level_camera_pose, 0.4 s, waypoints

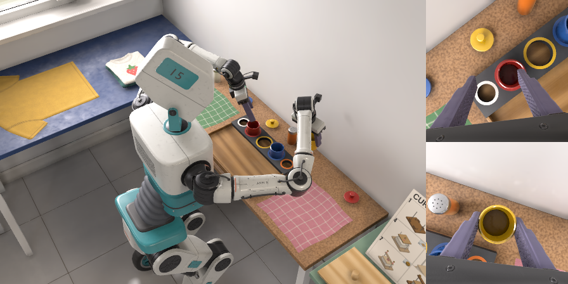R 370 1399 1379, 25 94 24, 69 0 -73, 57. L 130 1400 1551, 35 94 2, 7 0 -100, 70. Base. Camera 1512, -2 71 70, 100 3 0
R592850595525594524569500427057 L532850638535594502507500400070 B500500500

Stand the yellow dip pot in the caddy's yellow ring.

R559847608517594530587500450047 L517849671532594512535500406064
